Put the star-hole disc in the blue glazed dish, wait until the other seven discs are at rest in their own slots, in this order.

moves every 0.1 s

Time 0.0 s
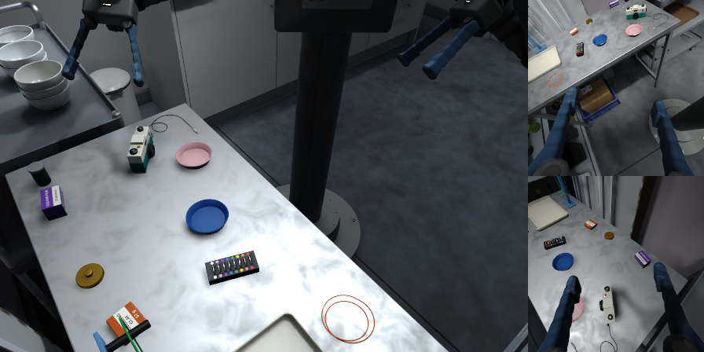C545 R418604419492565424401489500124e404603538 L577601428431567474497534594124e676614473

hold
Re502505497
Re504514492
Re506521488
Re508525485
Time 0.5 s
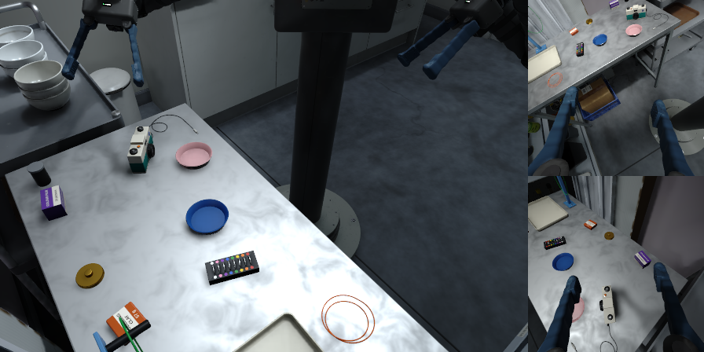C545 R418604419492565424401489500124e406607536 L577601428431567474497534594124e676614473

Re509525483
Re509525482
R500500499500500500460e509523482
R506502494500502500460e504514481
R513505486501505499460e497501479
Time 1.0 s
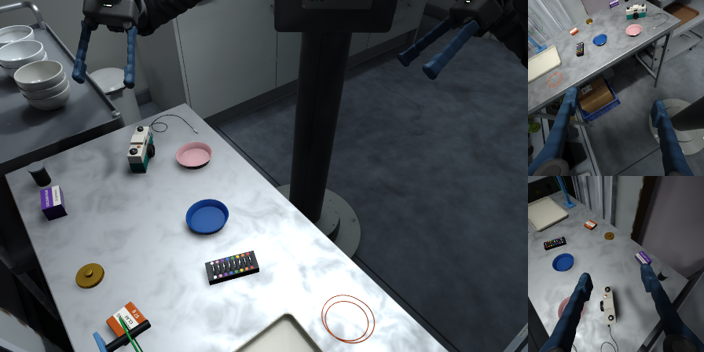C545 R419604418492565424401489501084e409617529 L577601428431567474497534594124e676614473

R525509474502508498460e485481473
R534512464502511497460e476464464
R535513464502511498460
R530511471501510498462e478455465
R525509477500508498500e481450471
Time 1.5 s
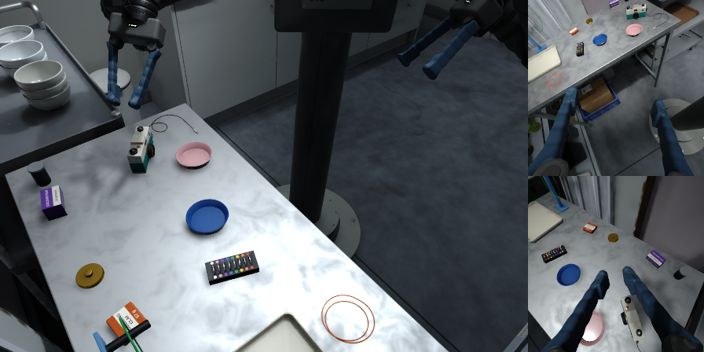C545 R432609405482567428402491516020e401604515 L577601428431567474497534594124e676614473

R524508479500506498500e483443472
R520508483501505498500e487448474
R514506488e493462480
R510504492500502498500e497477486
R507503494500502499500e498483490
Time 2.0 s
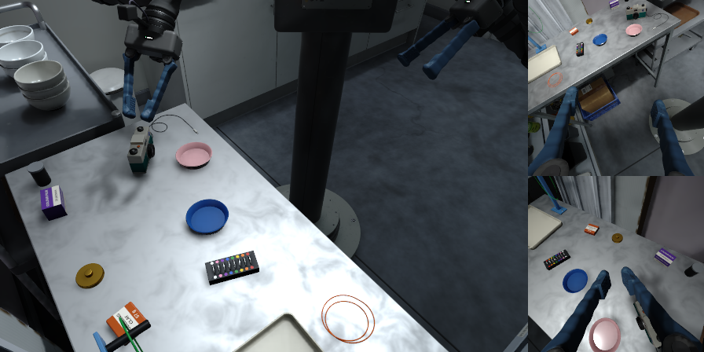C545 R439612399479568430403493523020e396584504 L577601428431567474497534594124e676614473

R508503494e499484489
R508502494500501499500e499483488
R507502494500501499500e499482489
R505502495501502499500e500482490
R505503496501502499500e500483489
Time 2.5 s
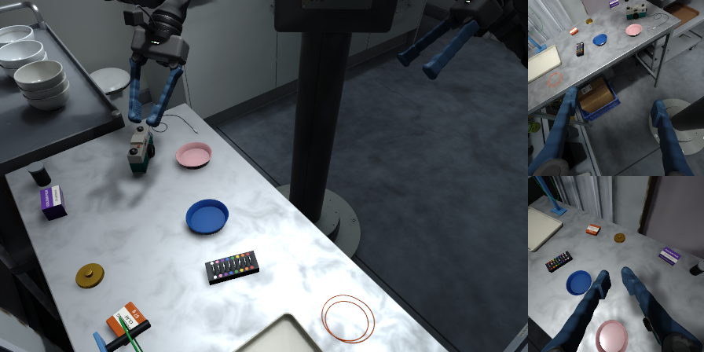C545 R441613397477569431404494525020e396577499 L577601428431567474497534594124e676614473

R507503496501502499500e501484489
R507503496500502499500e501484489
R506503495e502484488
R506503495500502499500e502484488
R506504495e503485487
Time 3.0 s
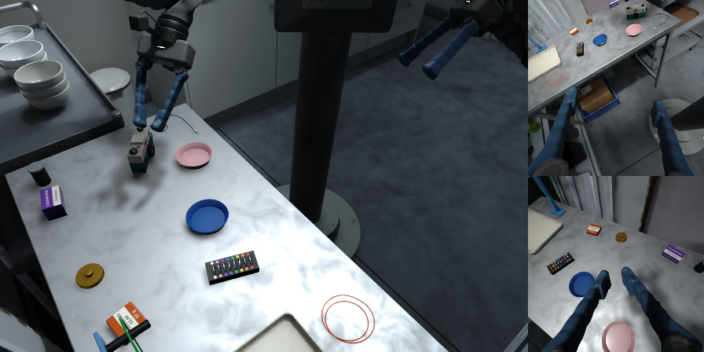C545 R444614395476569432404495528020e396571494 L577601428431567474497534594124e676614473

R506503495501502500500e503484487
R510505492501503500500e507478477
R517508486501506499500e513470462
R524511482501508499500e520468450
R530514478502510498500e528471440
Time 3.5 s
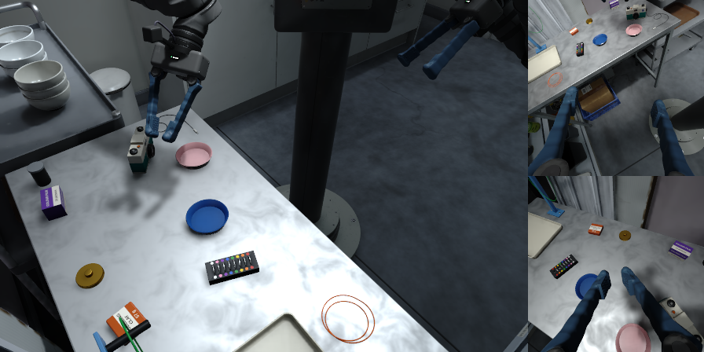C545 R451617389472570434407496535020e400561482 L577601428431567474497534594124e676614473

R538518475502512498500e537478431
R545522471503513497500e547486425
R551525471503514497500e555494425
R553526472502514497500e560497431
R554527475502514497500e563501438
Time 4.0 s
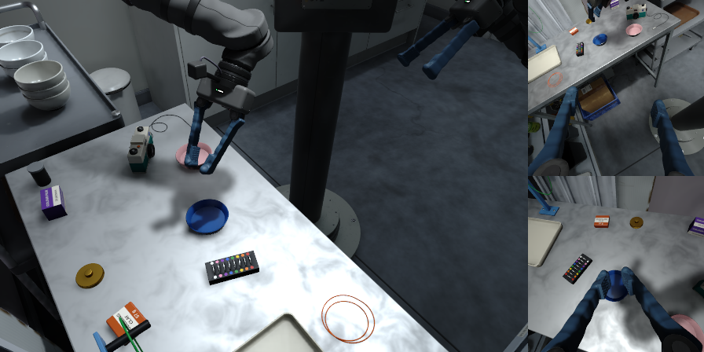C545 R471627377462573444415498553020e420555451 L577601428431568474497534594124e676614473

R554528477502514496500e567499445
R554529479502514496500e569499452
R554529481502514496500e572499458
R555530483502514497500e572507464
R553529486502513497500
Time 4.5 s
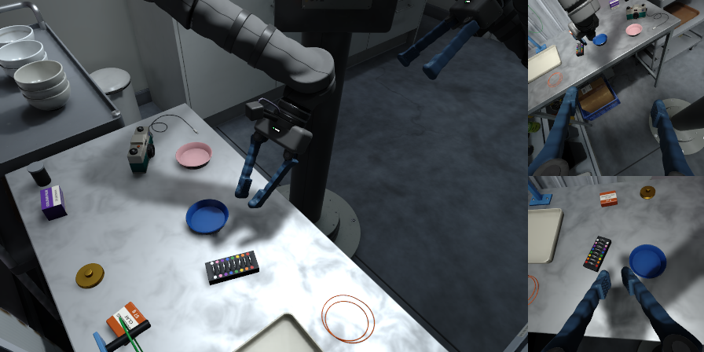C545 R494640369454577455429499571020e451555430 L577601428431568474497534594124e676614473

R548527489502511497500
R540523491501508497500
R530518494
R520511496
R511506498
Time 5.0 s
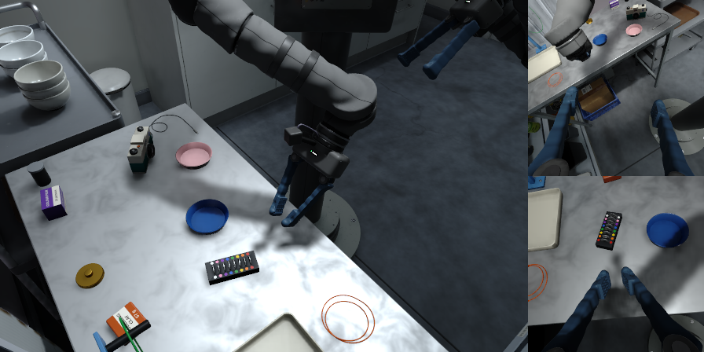C545 R508648365452579461436500577020e470563424 L577601428431567474497534594124e676614473

hold
hold
hold
R487498490501505498500
R474497480502511496500
R462497470503516494500
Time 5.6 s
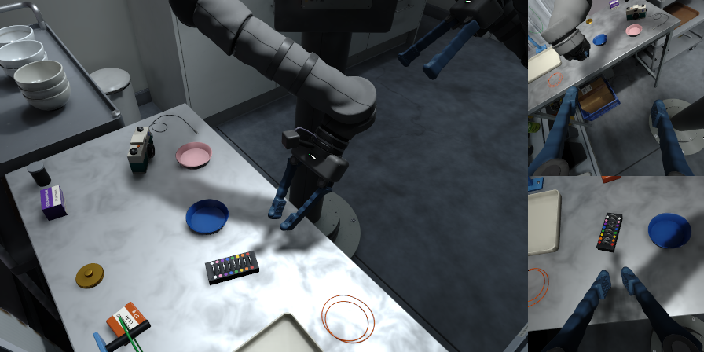C545 R506648362452580464440500580020e470564424 L577601428431567474497534594124e676614473

R457497466504518493500
R456497464504519493500
R456498464504519493500
R463504470503516494500
R471509477502513495500
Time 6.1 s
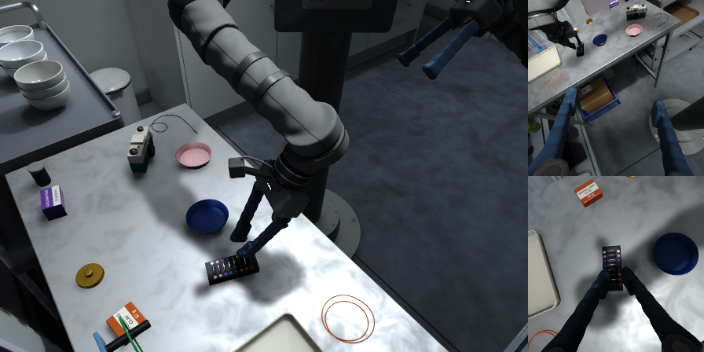C545 R487647348453587483464500593020e470569424 L577601428431567474497534594124e676614473

R483513487
R492512494
hold
R500503499
hold
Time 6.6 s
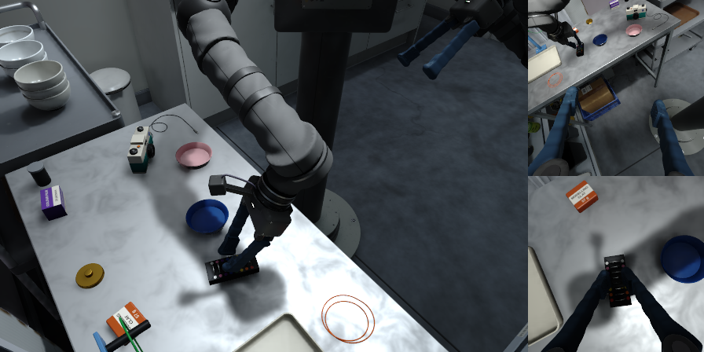C545 R483651344455588486470500595020e472573423 L577601428431567474497534594124e676614473

hold
hold
R501504500
R501507500
R501509501
R500509500
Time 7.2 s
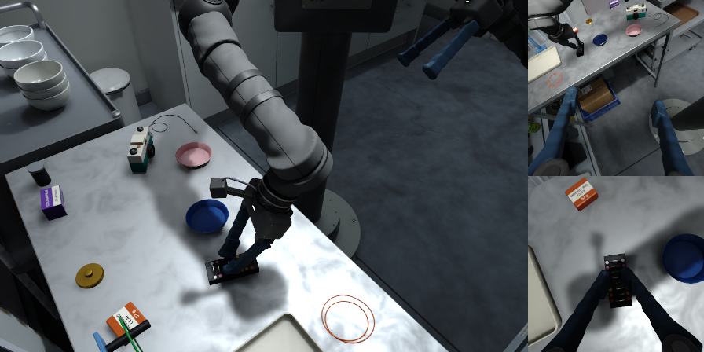C545 R483653344454588486470500595020e473574423 L577601428431567474497534594124e676614473

R500510500
R500511500
hold
R500510501500501500495
hold
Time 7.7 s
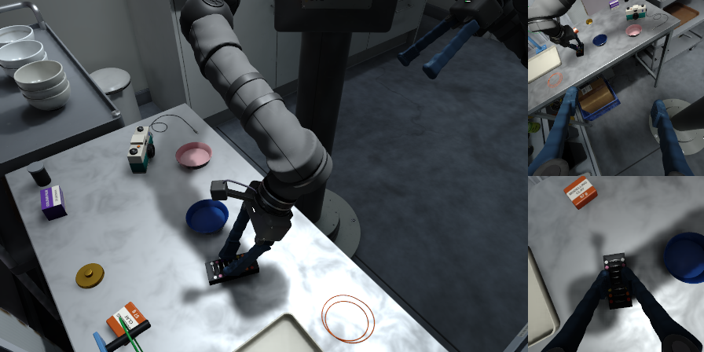C545 R483654344454588486470500595020e473575423 L577601428431567474497534594124e676614473

hold
hold
R500509501500500499495
hold
hold
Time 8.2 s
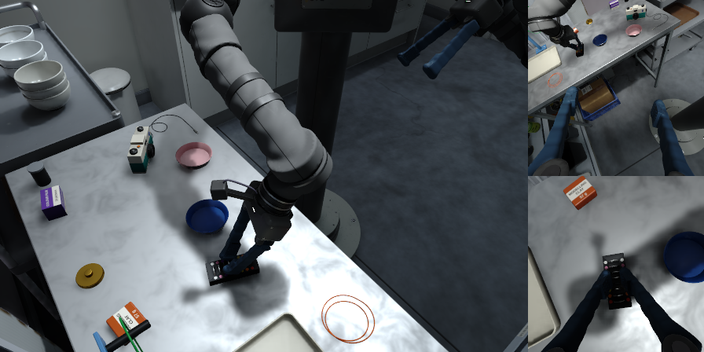C545 R483654344455588486471501596014e473575423 L577601428431567474497534594124e676614473

R500510501501500500500
R500510501501500500493
hold
hold
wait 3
R500504500
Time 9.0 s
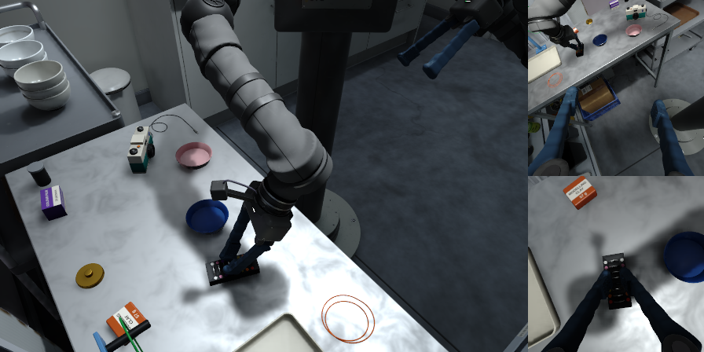C545 R483654344454588486471500596014e474575423 L577601428431567474497534594124e676614473

R500498500
R501493500
R501489500
R500494501
R499495500500500500504
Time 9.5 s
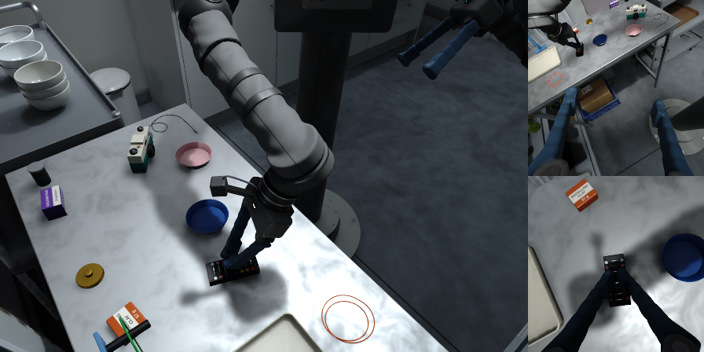C545 R484652344455588486471500596005e473573423 L577601428431567474497534594124e676614473

hold
hold
hold
R500500500500500500515
hold
R500500501
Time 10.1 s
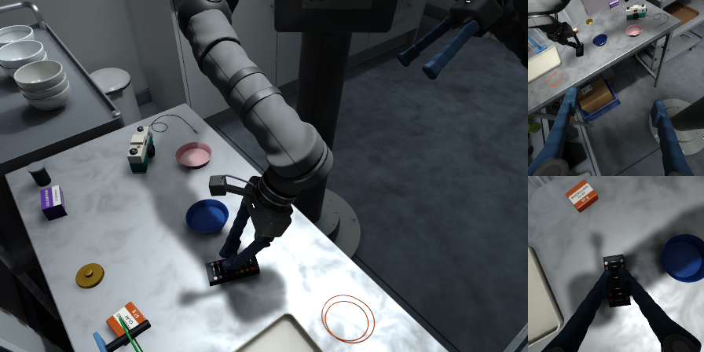C545 R483651344455588486471500596018e473573423 L577601428431567474497534594124e676614473

hold
hold
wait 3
R500503498
R500506497
R501509498
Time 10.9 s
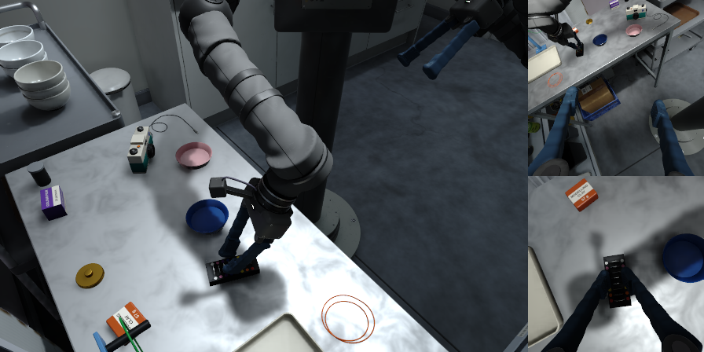C545 R483652344455588486471500596020e473574423 L577601428431567474497534594124e676614473

R500509499
R500510500
R500510500
R500509500500500500495
hold
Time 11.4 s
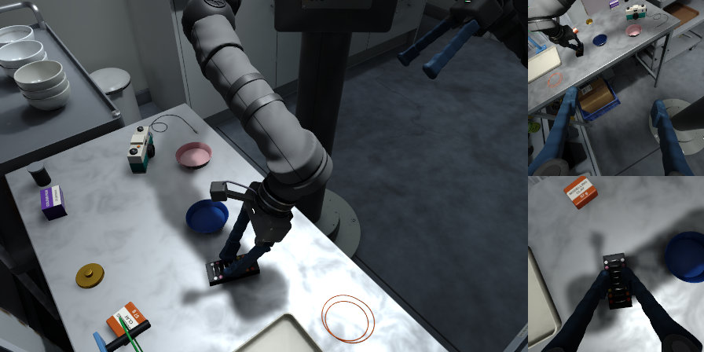C545 R483654344455588486471500596020e474575423 L577601428431567474497534594124e676614473

hold
hold
hold
hold
R500509500500500500495
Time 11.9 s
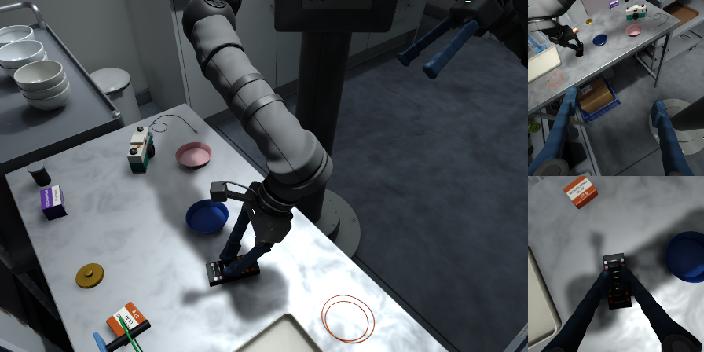C545 R484654344455588486471500596015e474575423 L577601428431567474497534594124e676614473

hold
R500509501500500500493
hold
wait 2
R500503500
R500498500
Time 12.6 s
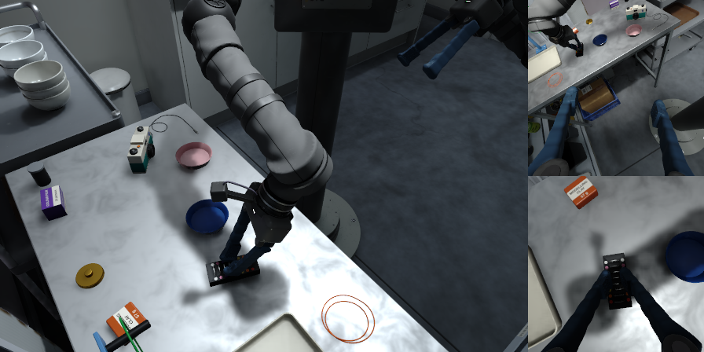C545 R484654344455588486471500596014e474575423 L577601428431567474497534594124e676614473

R500492500
R500488500
R500489500
hold
hold
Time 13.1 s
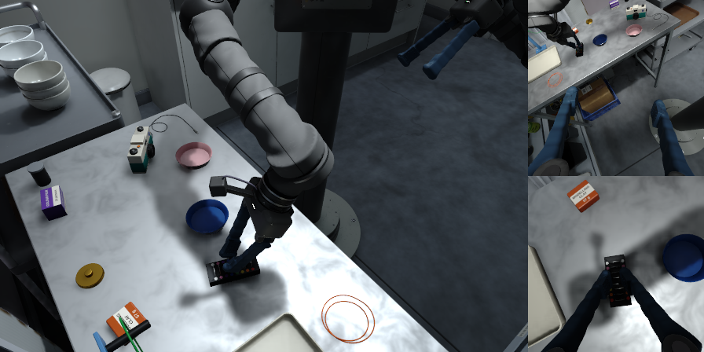C545 R484651344455588486471500596014e474573423 L577601428431567474497534594124e676614473

hold
R498500500
R496501499
R496503500
R498506500500500500510
hold
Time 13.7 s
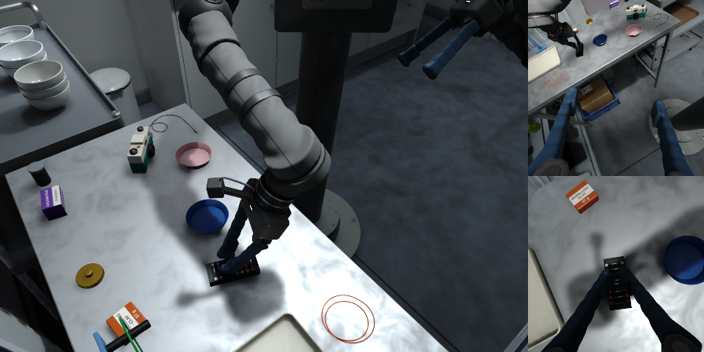C545 R483652344455588486471500596014e473573423 L577601428431567474497534594124e676614473

hold
hold
hold
R500500500500500500492
hold
hold
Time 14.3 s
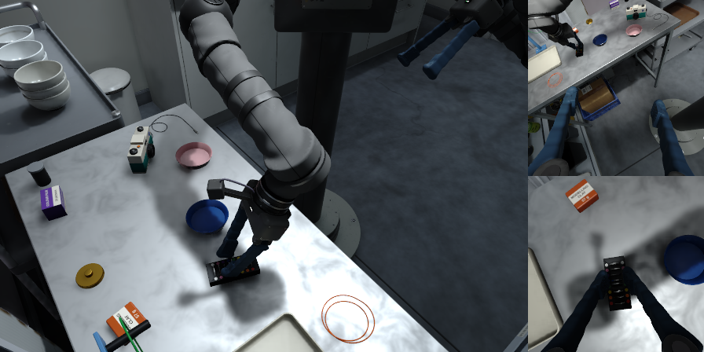C545 R483653343455588486471500596024e473574423 L577601428431567474497534594124e676614473

hold
hold
R500501500500500500497
hold
hold
R500500500500500500496
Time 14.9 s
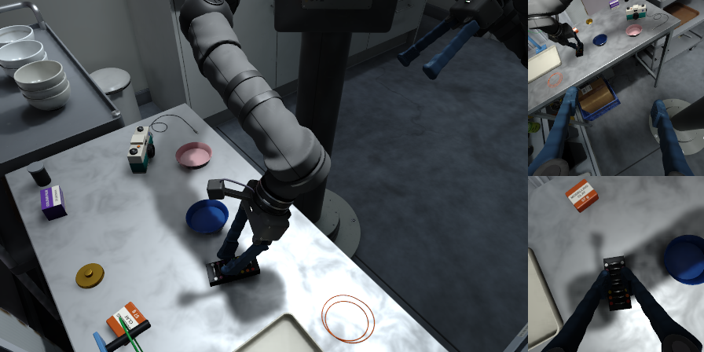C545 R483653343455588486471500596017e473574423 L577601428431567474497534594124e676614473

R500500500500500500492
hold
R500500500500500500504
R500496500
R500491500
R500483500
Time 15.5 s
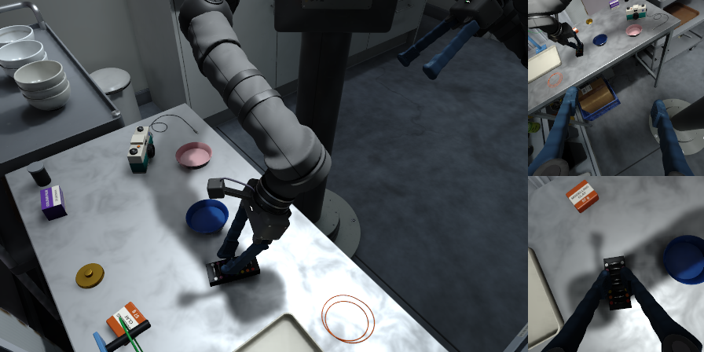C545 R483652344455588486471500596017e473573423 L577601428431567474497534594124e676614473

R499478501
R496479509500498499500
R491483521501495498500
R484488535502492497500
R479492545503490495500
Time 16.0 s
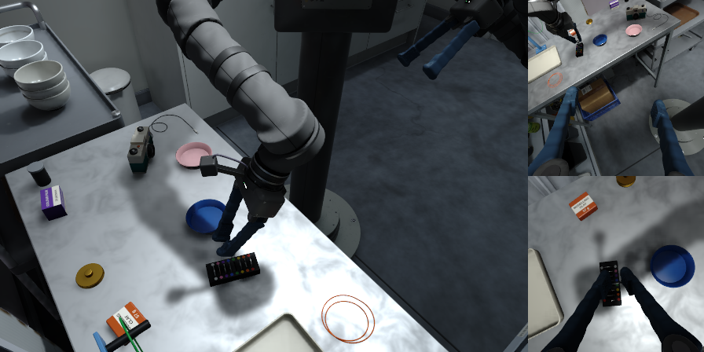C545 R480644349457589484466501594017e461566426 L577601428431567474497534594124e676614473

R477498551504489495500
R477504552504488494500
R480511546504489495500
R483516538503491495500
R488519526502493497500
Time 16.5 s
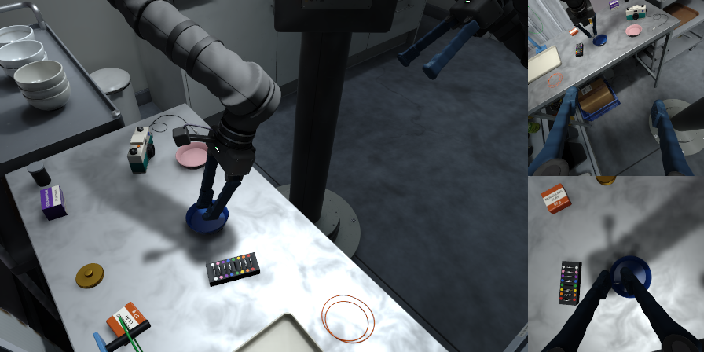C545 R471646369466592481451500587017e435563438 L577601428431567474497534594124e676614473

R493517516502495498500
R497512508501497499500
hold
hold
hold
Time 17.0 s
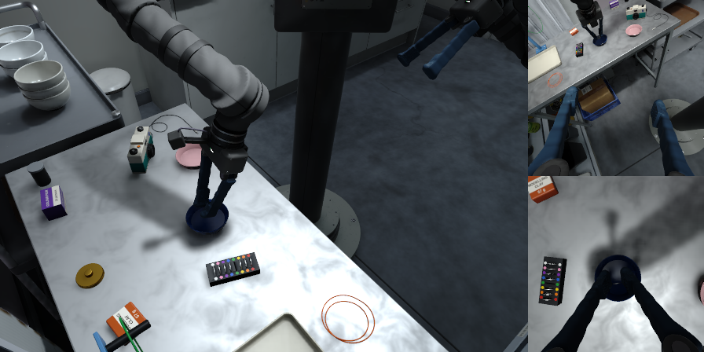C545 R469650374469593481447500585017e431566441 L577601428431567474497534594124e676614473

R498507501
R496514502500499500500
R496517502
R498514501
hold
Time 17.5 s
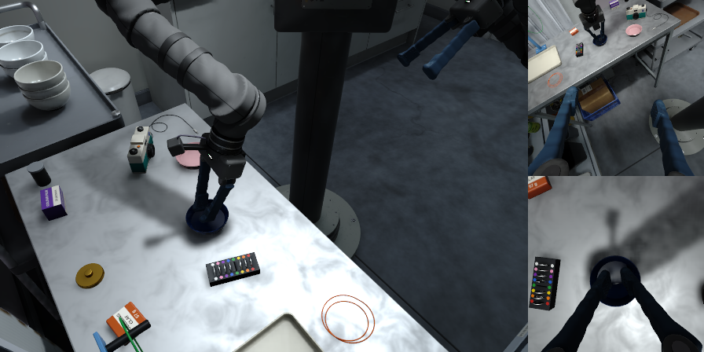C545 R468655374469593480446500584017e430568441 L577601428431567474497534594124e676614473

hold
hold
hold
R500500500500500500515
hold
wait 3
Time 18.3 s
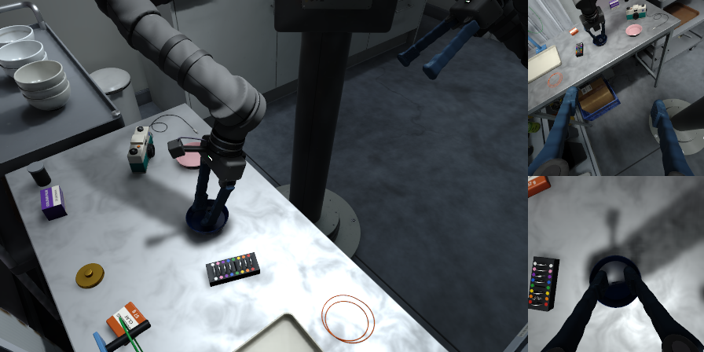C545 R468656374469593480446500584032e430569441 L577601428431567474497534594124e676614473

hold
hold
hold
R500498500
R500493501
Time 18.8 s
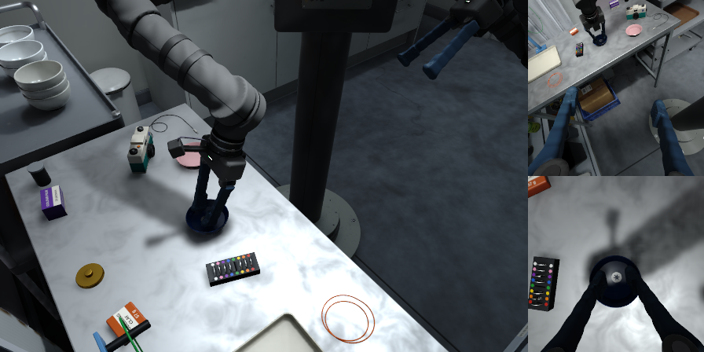C545 R468655374469593480446500584032e430569441 L577601428431567474497534594124e676614473

R501485501
R504474502
R508464504500500500538
R513456508
R518452512
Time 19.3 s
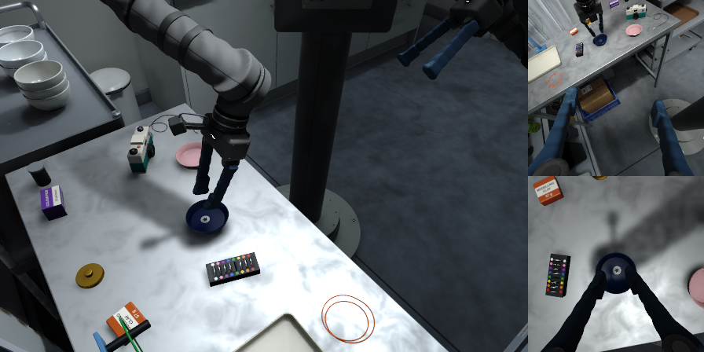C545 R471642376469593480446500584032e430562442 L577601428431567474497534594124e676614473

R523452515
R525458516
R523465515
R517476511
hold
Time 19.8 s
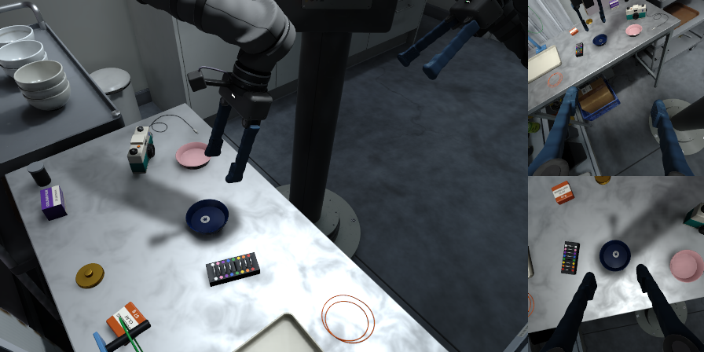C545 R480626382469593480446500584070e432552442 L577601428431567474497534594124e676614473

R504496502
hold
hold
hold
hold
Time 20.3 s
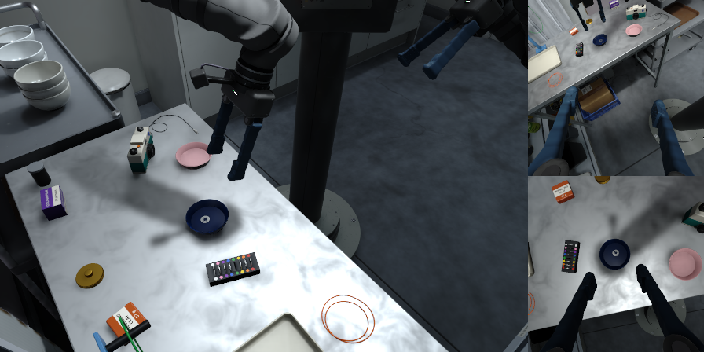C545 R481626382469593480446500584070e433551441 L577601428431567474497534594124e676614473

hold
hold
hold
hold
hold
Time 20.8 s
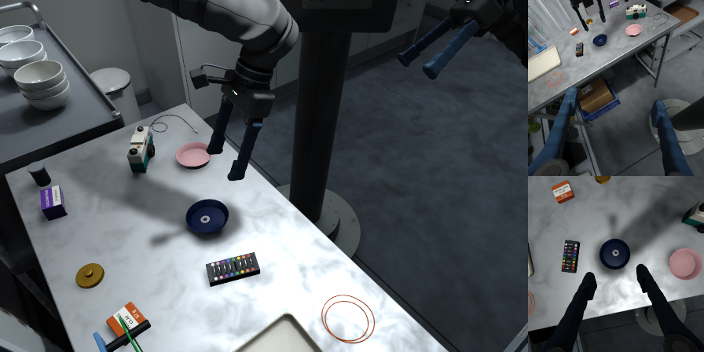C545 R481626382469593480446500584070e433551441 L577601428431567474497534594124e676614473

hold
hold
hold
hold
hold
